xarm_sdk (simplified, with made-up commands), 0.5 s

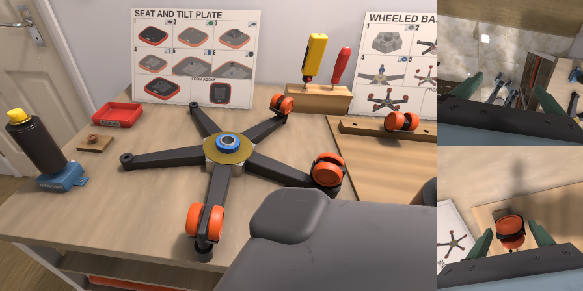R -122 -823 70, 5 -7 -100, -46 88 -8, 76. L 502 264 275, 0 0 -100, 44 -90 1, 110. Base. Head -52 40. Camera 205 -67 365, 47 -60 -65, -79 -62 0
right.set_servo_cartesian([-122.1, -823.4, 70.2, -175.2, 0.5, -152.4])
right.set_gripper_position(587)
left.set_servo_cartesian([502.1, 264.5, 275.0, 179.7, -0.1, 25.8])
left.set_gripper_position(850)
base.move(0.0, 0.0, 0.0)
head.move(-52.0, 40.4)

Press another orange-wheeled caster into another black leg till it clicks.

right.set_servo_cartesian([-121.4, -824.3, 61.6, -175.0, 0.0, -152.4])
right.set_gripper_position(278)
left.set_servo_cartesian([502.4, 264.4, 274.8, 179.7, -0.1, 25.8])
